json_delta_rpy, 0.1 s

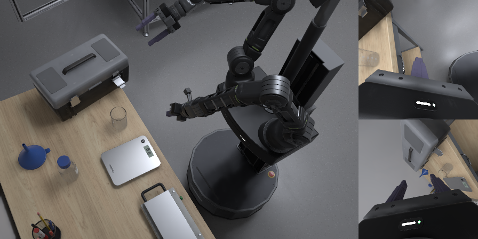R 416 -436 1242, 86 -8 -50, -41 46 -79, 75. L 408 -218 924, 21 -54 -82, -80 38 -46, 0. Camera 890 469 2283, -32 -40 -86, -85 52 8

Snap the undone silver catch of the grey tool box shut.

{"right": {"position": {"x": 13.3, "y": -0.7, "z": 1.3}, "rotation": {"roll": -3.4, "pitch": 1.5, "yaw": 1.5}, "grip": 0.66}, "left": {"position": {"x": 5.8, "y": -10.4, "z": -1.1}, "rotation": {"roll": -2.4, "pitch": 2.0, "yaw": 3.0}}}
